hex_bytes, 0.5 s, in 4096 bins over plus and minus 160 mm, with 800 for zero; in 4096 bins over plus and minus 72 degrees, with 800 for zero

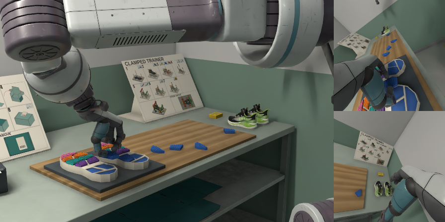R 388 205 1727, 0 100 0, -31 0 95, 119, tips 21 -14 152, 30 130 154, 6 130 155. L -176 461 1305, -1 100 0, -50 0 -87, 16, tips 25 -32 134, 26 -82 136, 9 -56 79. Base. Camera 539, 0 24 97, 100 0 0

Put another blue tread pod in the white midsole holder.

80080080080080080000080080080080080080080080080081C8D5859807803868FD3800800800800800800800800800800800800
